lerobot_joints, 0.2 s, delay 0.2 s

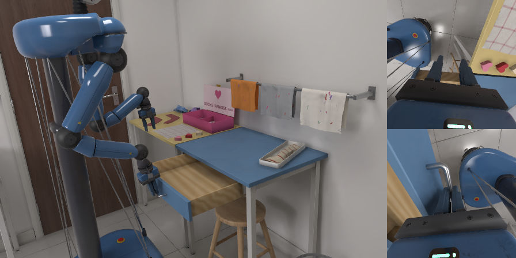R joints 2 -44 115 0 -59 -92, 193 -218 714, 21 0 -98, -98 -1 -21, 10. L joints 4 -7 126 1 -115 -94, 391 236 896, 9 0 -100, 100 0 9, 40. Torso joints 695. Base. Camera -318 -1520 1431, 48 83 -29, 85 -52 -7
{"right_j1.pos": 1.6, "right_j2.pos": -43.7, "right_j3.pos": 114.8, "right_j4.pos": 0.4, "right_j5.pos": -58.9, "right_j6.pos": -92.2, "right_grip.pos": 10, "left_j1.pos": 4.3, "left_j2.pos": -6.5, "left_j3.pos": 126.3, "left_j4.pos": 0.7, "left_j5.pos": -114.6, "left_j6.pos": -94.2, "left_grip.pos": 43, "t1.pos": 694.5, "forward.pos": 0.0, "left.pos": 0.0, "turn_left.pos": 0.0}

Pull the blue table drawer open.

{"right_j1.pos": 1.9, "right_j2.pos": -45.7, "right_j3.pos": 115.6, "right_j4.pos": 0.9, "right_j5.pos": -60.2, "right_j6.pos": -91.7, "right_grip.pos": 0, "left_j1.pos": 4.4, "left_j2.pos": -6.8, "left_j3.pos": 126.7, "left_j4.pos": 0.8, "left_j5.pos": -114.6, "left_j6.pos": -94.3, "left_grip.pos": 43, "t1.pos": 694.7, "forward.pos": 0.1, "left.pos": 0.0, "turn_left.pos": 0.0}
